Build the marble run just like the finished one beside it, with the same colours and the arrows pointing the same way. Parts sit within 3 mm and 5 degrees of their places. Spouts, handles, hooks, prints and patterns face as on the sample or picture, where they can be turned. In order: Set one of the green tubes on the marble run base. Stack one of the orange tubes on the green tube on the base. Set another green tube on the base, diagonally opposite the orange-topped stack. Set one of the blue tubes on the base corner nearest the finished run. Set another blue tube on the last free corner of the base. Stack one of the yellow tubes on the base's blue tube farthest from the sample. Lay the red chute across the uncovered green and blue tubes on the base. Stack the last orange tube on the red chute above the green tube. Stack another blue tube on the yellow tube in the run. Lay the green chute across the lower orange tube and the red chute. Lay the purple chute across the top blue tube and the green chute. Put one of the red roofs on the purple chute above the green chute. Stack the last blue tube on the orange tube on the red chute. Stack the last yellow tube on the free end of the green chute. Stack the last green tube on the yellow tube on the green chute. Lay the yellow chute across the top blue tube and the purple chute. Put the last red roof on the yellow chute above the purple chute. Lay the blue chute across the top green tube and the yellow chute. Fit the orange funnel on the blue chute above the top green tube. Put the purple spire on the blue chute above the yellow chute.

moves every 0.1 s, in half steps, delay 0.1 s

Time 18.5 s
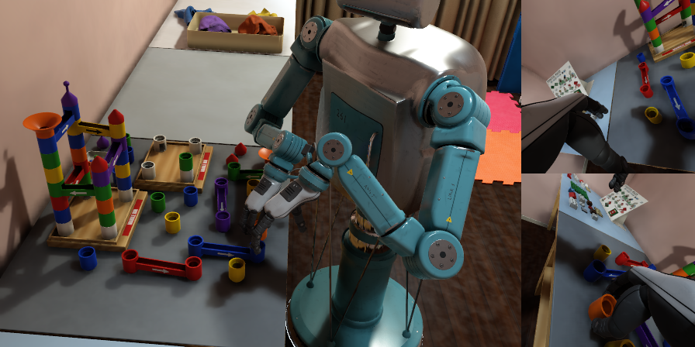C534 R513722513501600500425501433036t515520624i521571626m505570626e514694598 L522687465500600500586500552096t515512623i521394624m504394625e595677444

Rt500499500i500494500m500494500
Rt500504499i500497499m500499499
Rt500511498i500495498m500498498
Rt501518497i499493498m500498498
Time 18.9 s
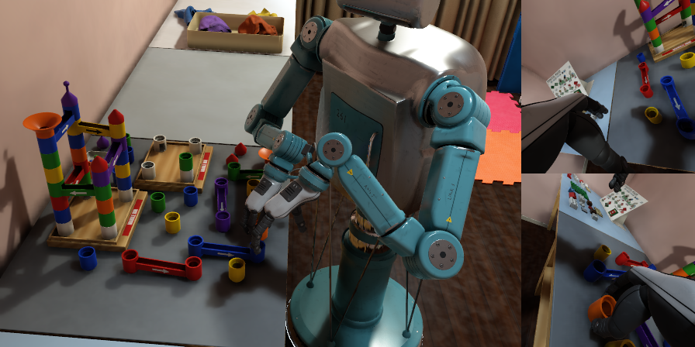C534 R513722513501600500425500433033t515519624i521568626m505567626e514694598 L522687465500600500585500552096t515512623i521394624m504394625e595677444

R500490500t501517497i499492498m500496499
R500470500i499490498m500494499
R494448505i500489497m500493498
R481434516
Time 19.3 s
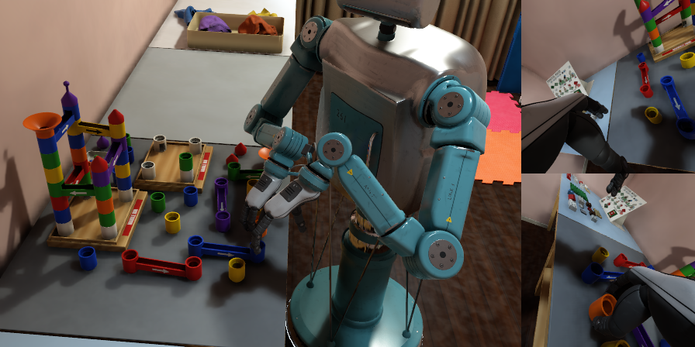C534 R513718513501600500425500433031t515522624i521568625m504568626e514693597 L522687465500600500585500552096t515512623i521394624m504394625e595677444

R463434532
R444448551
R432462561e458472559
R428468566e460468570
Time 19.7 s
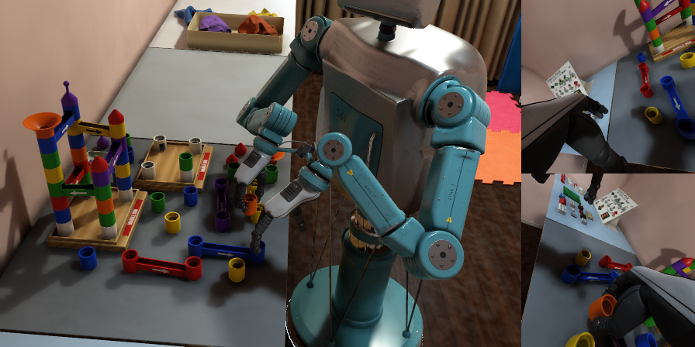C534 R504706521501600500425500433030t515522624i522568625m504567625e508690600 L522687465500600500586500552096t515512623i521394624m504394625e595677444

R428472566e469466574
R430476567e477462580
R432476571
R434474575502498501500
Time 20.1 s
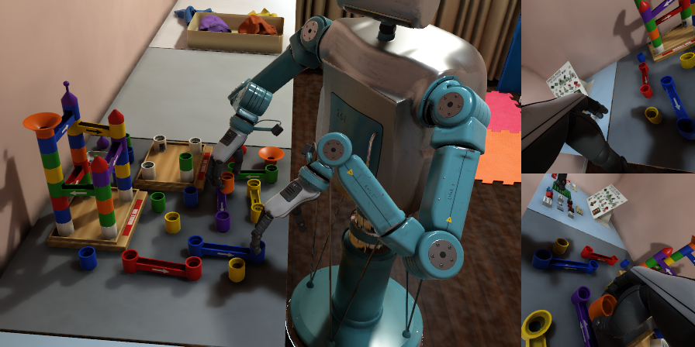C534 R489700535501600500425500433030t515522624i522568625m504567625e501683616 L522686465500600500586500552096t515512623i521394624m504394625e595677444

R436474575
R435476574
R432478574
R430480573500502500500
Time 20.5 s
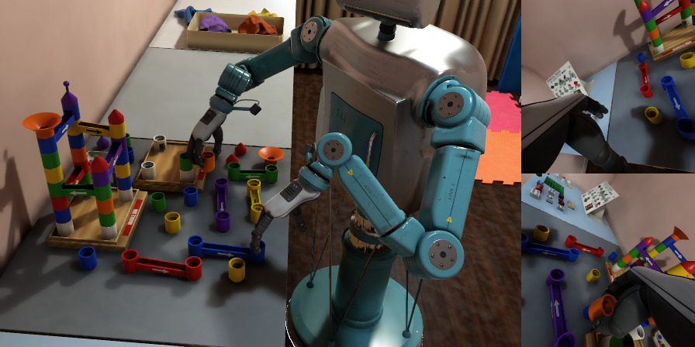C534 R475695551501600500426501433030t515522624i522568625m504567625e499672634 L522687465500600500586500552096t515512623i521394624m504394625e596677444

R435484566500504500500
R446490555
R462496541
R474504528
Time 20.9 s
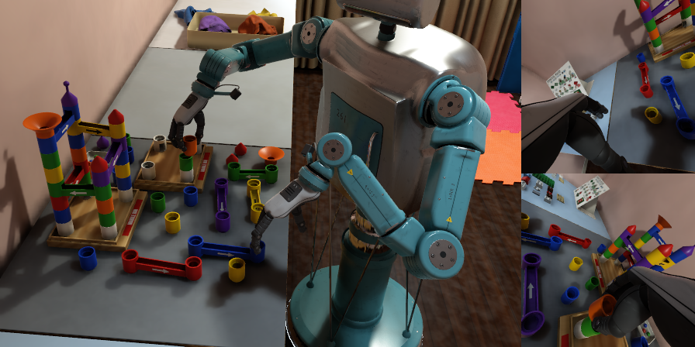C534 R462692564501600500425501434030t515522624i522568625m504567625e501661647 L522687465500600500586500552096t515512623i521394624m504394625e596677444

R482506517
R492506507
R499504502
hold
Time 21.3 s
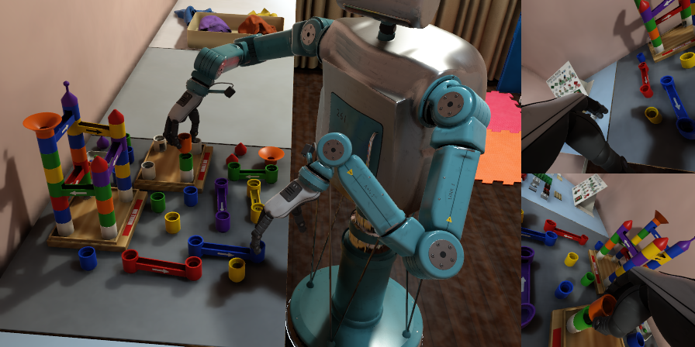C534 R459693567501600500425501434030t515522624i522568625m504567625e502658651 L522687465500600500585500552096t515512623i521394624m504394625e596677444

hold
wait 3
R500506500
R502510501500500497500t502516496m500494498
R502514501
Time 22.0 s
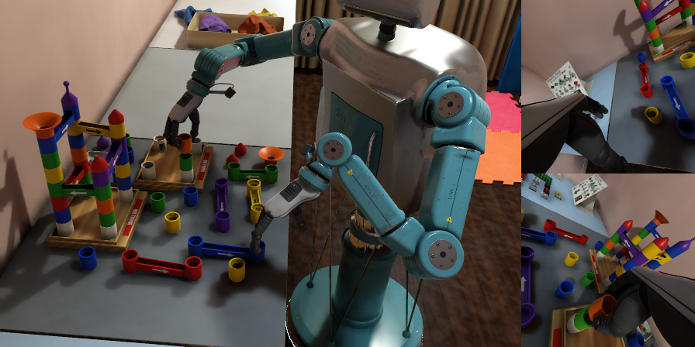C534 R460693567501600500425500434030t515522624i522568625m504567625e502659651 L522687465500600500586500552096t515512623i521394624m504394625e596677444

R500516500
R500518500
R500516500
R500510500
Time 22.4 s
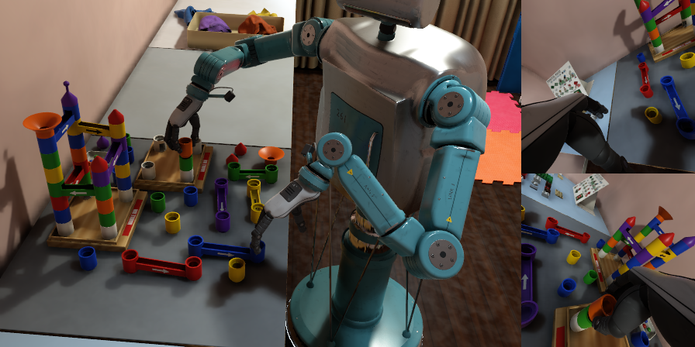C534 R460697567502600500425501434030t516522624i522568625m504567625e503660651 L522687465500600500586500552096t515512623i521394624m504394625e596677444

hold
hold
R500508500t502525493i499484495m501492497
R500514500t503533489i498479493m501489496
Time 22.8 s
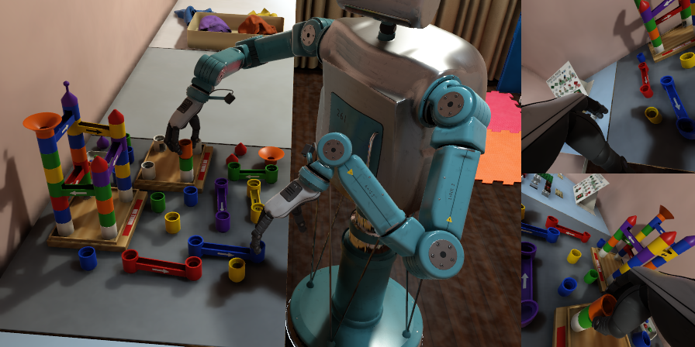C534 R460698567502600500425501434030t516522624i522568625m504567625e503660651 L522687465500600500586500552096t515512623i521394624m504394625e596677444

R500518503
R502520504t503534488i499478493m500488496
R502522504
R502528504
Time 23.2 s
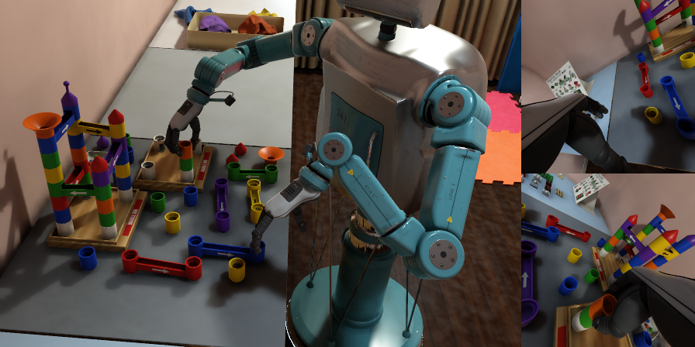C534 R460699567501600499425500434029t516523624i521568625m504567625e504661651 L522686465500600500586500552096t515512623i521394624m504394625e596677444

hold
hold
hold
R500514503t501517496i499489497m500494498
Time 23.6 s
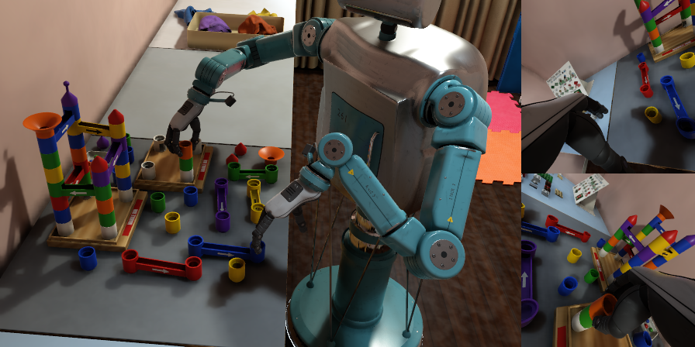C534 R460699567500600499425500434029t516523624i522567625m504566625e504661651 L523687465500600500585500552096t515512623i521394624m504394625e596677444

R500504500t500501500i500500501m500499500
R500502500t500499500i500501500m500501500
Rt500499500i500502500m500502500
Rt500499500m500502500
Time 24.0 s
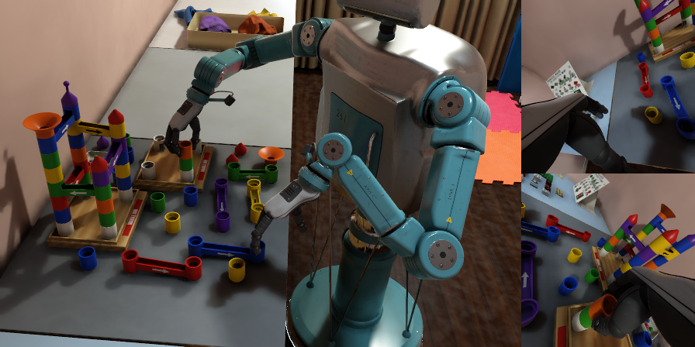C534 R460699567502600500425501434033t516520624i522569626m504568625e504661651 L522687465500600500585500552096t515512623i521394624m504394625e595677444

Rt500498500i500502500m500503500
Rt500492500i500509500m500511500
Rt500490500i499514499m500514500
R498492499t500493500i499511500m500511500
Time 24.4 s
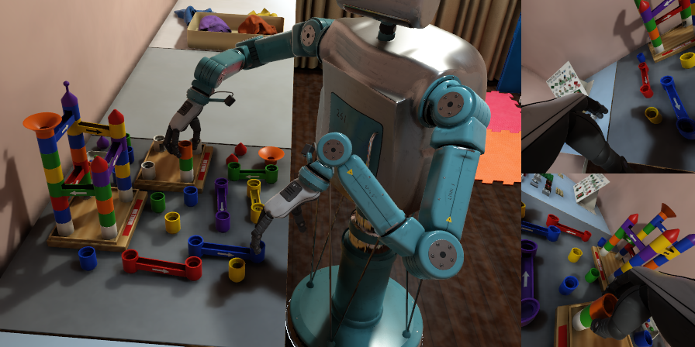C534 R460700567502600500425501434044t516516624i522575626m504575625e504661651 L522686465500600500586500552096t515512623i521394624m504394625e595677444

R500472500i499505500
R495452504500502500500
R481436516500506500500
R461434528500514500500
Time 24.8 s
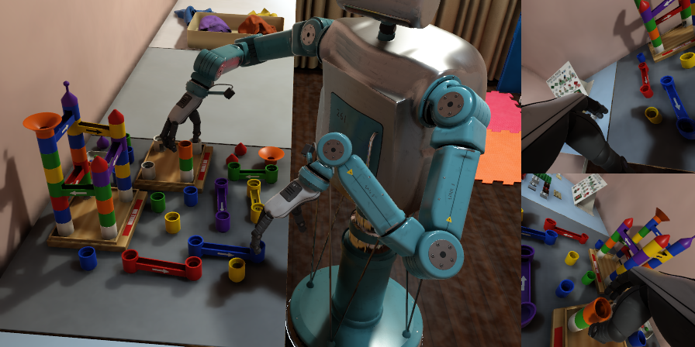C534 R459693568502600500424501435057t516511624i521583626m504583625e503659651 L522686465500600500586500552096t515512623i521394624m504394625e595677444

R443452542500526500500
R434474548500536500500
R432490547500538500500
R436500542500538500500
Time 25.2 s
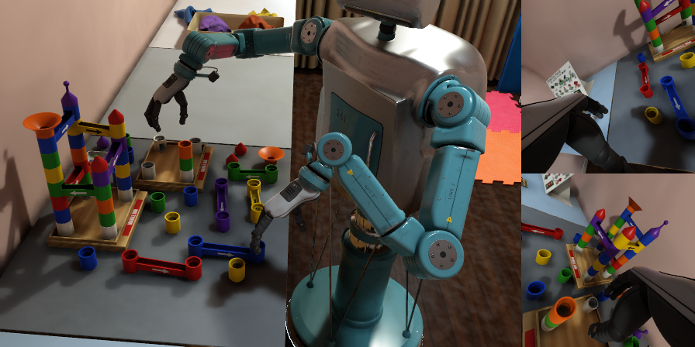C534 R447684577502600499413501451057t516511624i521583626m504583625e501654652 L522687465500600500586500552096t515512623i521394624m504394625e596677444

R441508538500538500500
R444514535502540501500
R446522532500540503500
R450530530500538503500
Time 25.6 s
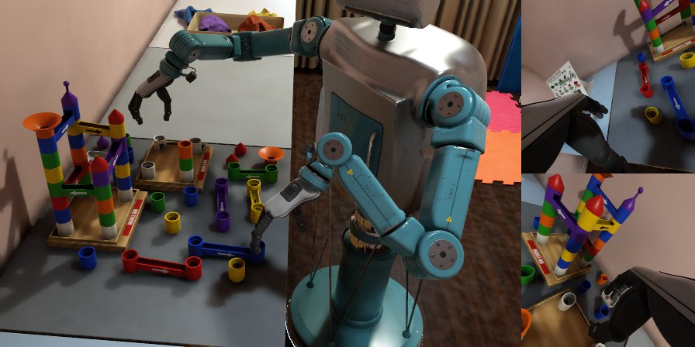C534 R434686585502600499402502478057t516511624i521583626m504583625e499655649 L522687465500600500585500552096t515512623i521394624m504394625e596677444

R453536532502538501500
R455538534502538501500
R455538536502538501500
R456536539502538501500
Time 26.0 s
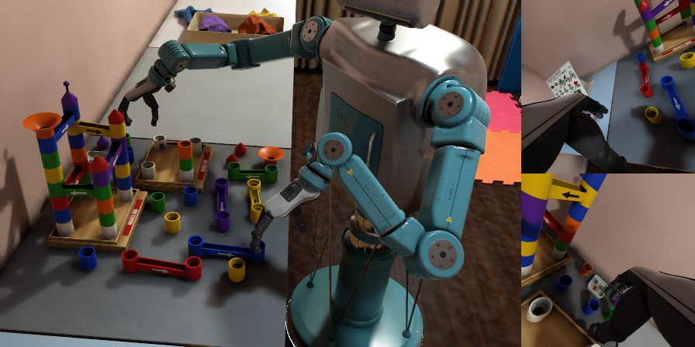C534 R424693592501600499400501506057t516511624i521583626m504583625e497660644 L522687465500600500585500552096t515512623i521394624m504394625e596677444

R456536545502538501500
R456536549502538501500
R454538555500538500500
R454538555500536500500
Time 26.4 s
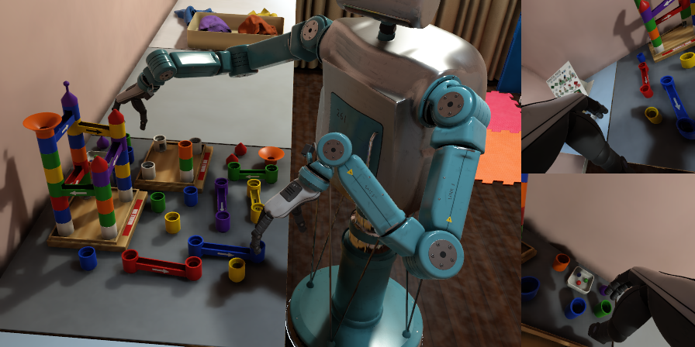C534 R415701601501600499406501533057t516511624i521583626m504583625e496663639 L522687465500600500586500552096t515512623i521394624m504394625e596677444

R457536550502532501500
R466534539502524501500
R477528528500516503500
R487522518500510503500
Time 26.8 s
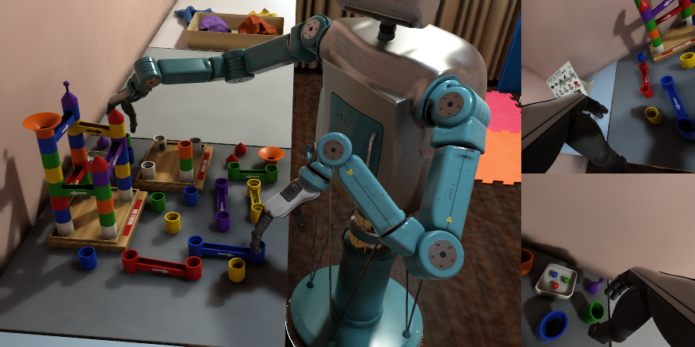C534 R407708611501600499415501552057t516511624i521583626m504583625e493665633 L522687465500600500585500552096t515512623i521394624m504394625e596677444

R494514508
hold
hold
R500500500
hold
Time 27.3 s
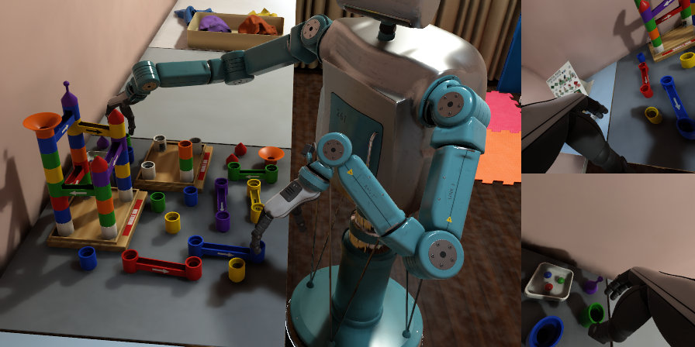C534 R405711613500600500416500555057t516511624i521583626m504583625e493666632 L522687465500600500586500552096t515512623i521394624m504394625e596677444

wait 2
R500518503501502498500t500505500i500496500m500496500
R502534504t500507500i500495500m500495500
R502544504m500495500
R502542501t499504500i500495500m500495500
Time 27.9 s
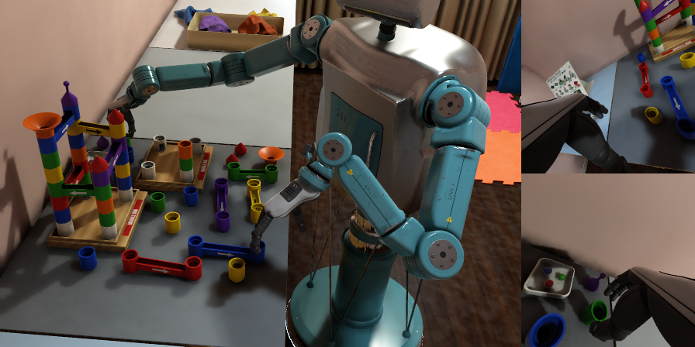C534 R406715614500600500417500556048t516516624i521579626m504579625e493667631 L522687465500600500586500552096t515512623i521394624m504394625e596677444

R500534500t499504500i500495500m500495500
R500524500i500495500m500495500
R500514500t500503500i500494500m500495500
R500508500t500503500i500494500m500495500
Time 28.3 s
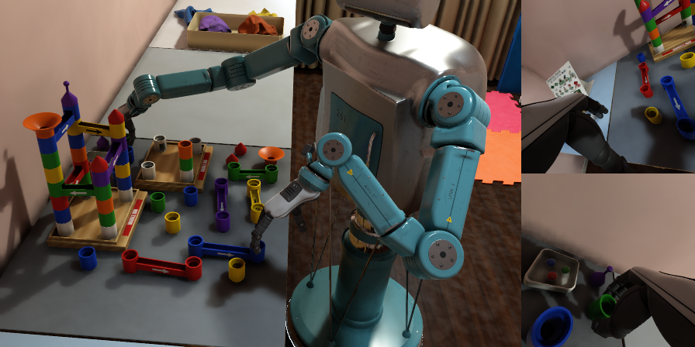C534 R406722614500600500417500555039t515520624i521574626m504573625e494669629 L522687465500600500586500552096t515512623i521394624m504394625e596677444

Rt500504500i500494500m500495500
Rt500499500i500499500m500495500
Rm500495500
Rt501503499i500496499m500499499
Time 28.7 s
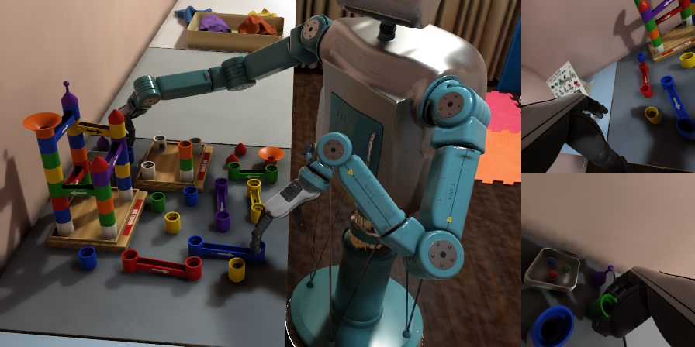C534 R406722614500600500417500555034t515520624i521570626m504568626e494669629 L522687465500600500586500552096t515512623i521394624m504394625e596677444

Rt501511498i500492498m500499499
R500490500t501512498
R500470500t500512498i500493498m500498499e495486514
R506446499t501512498i500492498
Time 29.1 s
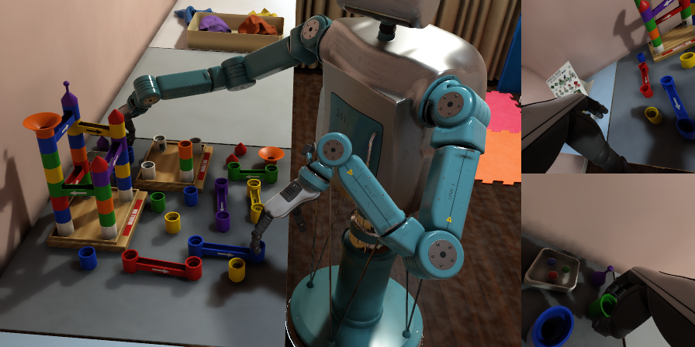C534 R406721614500600500417500555032t515521624i521569625m504568625e494669629 L522687465500600500585500552096t515512623i521394624m504394625e596677444

R514430498m501497499
R533430492500494500500
R559442484500486500500t501513498i499491498
R580456483498480499500t501515497i499490498m500496499
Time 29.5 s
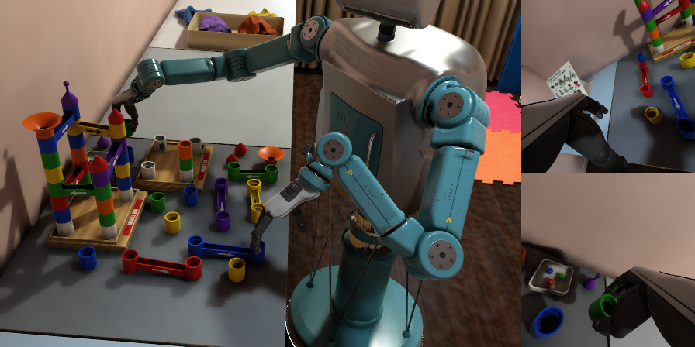C534 R411707612500600500415500553031t515522624i521569625m504568625e494665635 L522687465500600500586500552096t515512623i521394624m504394625e595678444

R590466483498474499500t502516497i499489498
R585478484500474497500
R572492484501478498500i500488497
R552504487500484497500
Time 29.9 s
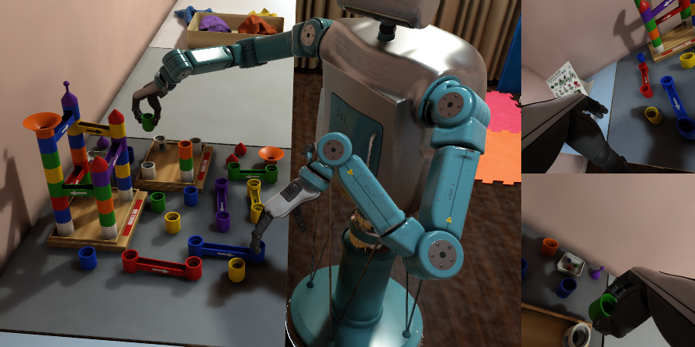C534 R428701609500600500407500538031t515522624i521569626m504568625e503660650 L522687465500600500586500552096t515512623i521394624m504394625e595678444

R533512490498490499500e514484521
R516512495
hold
R502504501
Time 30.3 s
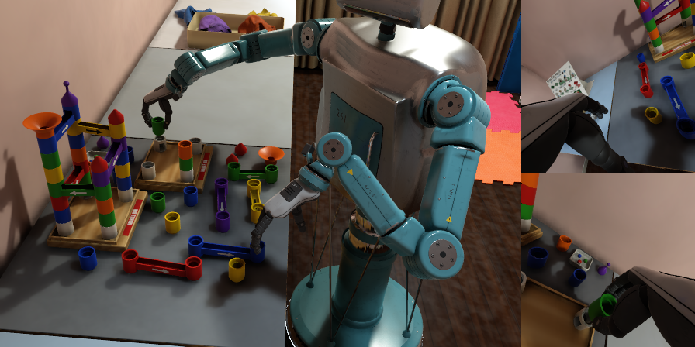C534 R435703607500600500405500532031t515522624i522569626m504568625e506657655 L522687465500600500585500552096t515512623i521394624m504394625e595677444

hold
hold
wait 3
R500504500497500500500
R500510500
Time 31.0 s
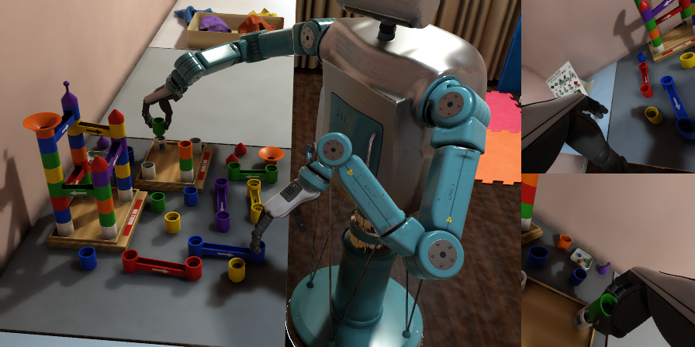C534 R435703607500600500405500532031t515522624i522569626m504568625e506657655 L522687465500600500585500552096t515512623i521394624m504394625e595677444

R500514503497500500500
R502516501497500500500
R500516500
R500518500
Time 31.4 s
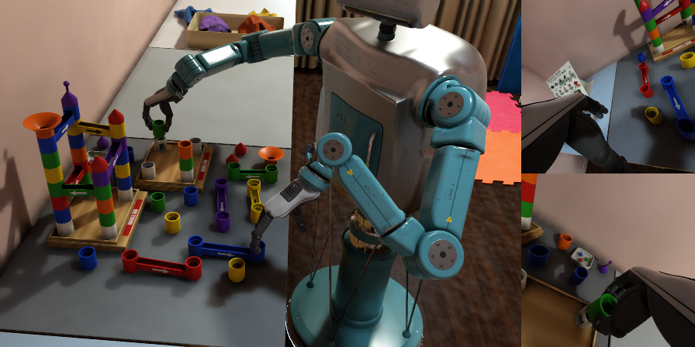C534 R435706607500600497405501532031t515522624i522569626m504568625e508658656 L522687465500600500586500552096t515512623i521394624m504394625e595677444

hold
hold
R500504500
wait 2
R502508501t504524493i498483494m500493498
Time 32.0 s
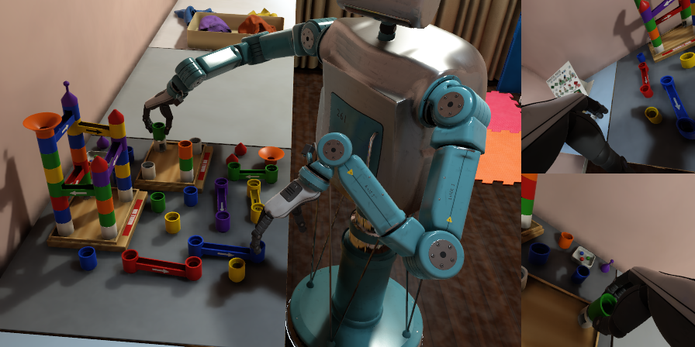C534 R435708607499600497405500532031t515522624i522568626m504567625e508659655 L522687465500600500586500552096t515512623i521394624m504394625e596677444

R502514501t505532489i498477492m500491497
R502520501t505533489
R502520501t504534488i499476492m501490497
R503522502
